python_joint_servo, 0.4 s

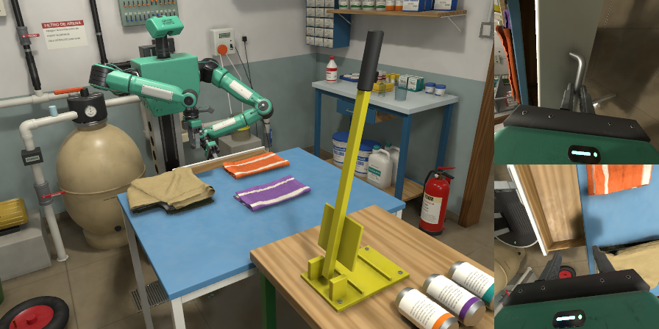R joints 109 24 -115 94 -74 72 -26, 606 -83 956, 0 0 -100, 100 0 0, 62. L joints 60 29 -124 126 -14 -99 27, 418 106 731, 83 0 -55, -55 1 -83, 12. Torso joints 605. Base. Camera 2195 -672 1586, -80 43 -41, 49 87 -5
right.servo_j([1.895, 0.411, -2.011, 1.639, -1.284, 1.252, -0.449])
right.gripper.move(0.062)
left.servo_j([1.039, 0.505, -2.167, 2.195, -0.237, -1.733, 0.478])
left.gripper.move(0.012)
torso.move(0.605)
base.move(0.000, 0.000, 0.000)

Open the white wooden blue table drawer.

right.servo_j([1.896, 0.412, -2.012, 1.642, -1.286, 1.251, -0.446])
left.servo_j([1.010, 0.508, -2.164, 2.217, -0.255, -1.752, 0.456])
left.gripper.move(0.000)
